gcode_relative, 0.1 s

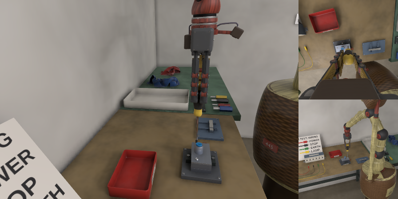R 489 -13 226, 0 -1 -100, -56 -83 1, 31. Camera 753 448 412, -22 -91 -36, -97 25 -4

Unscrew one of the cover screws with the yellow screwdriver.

G91 G1 X0.4 Y-0.1 Z0.0 A0.3 B0.1 C12.4 S0.0
